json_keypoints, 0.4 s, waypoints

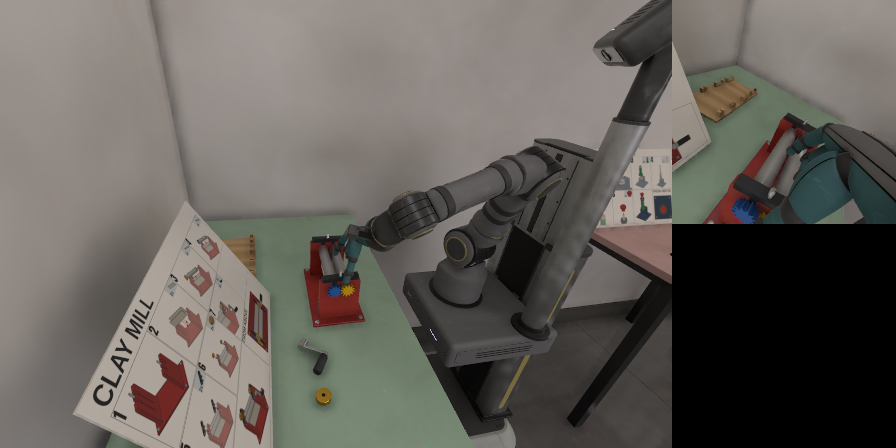R 435 105 150, 38 0 -93, 0 -100 1, 60, tips 12 -10 103, 13 88 104, 5 37 63. Base. Camera 567 614 536, -19 -85 -48, -98 19 5
{"arm": {"points": [390.0, 105.5, 260.7, 435.3, 145.2, 149.4, 435.7, 64.8, 149.9], "thumb": [12.3, -10.4, 103.2], "index": [13.2, 88.4, 103.7], "middle": [5.0, 36.7, 62.7]}, "base": [0.0, 0.0, 0.000]}

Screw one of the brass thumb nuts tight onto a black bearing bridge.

{"arm": {"points": [405.6, 104.7, 331.4, 439.8, 179.3, 235.1, 461.3, 104.0, 217.8], "thumb": [12.9, -10.0, 103.0], "index": [13.1, 88.6, 103.6], "middle": [5.0, 36.6, 62.6]}, "base": [0.0, 0.1, 0.000]}
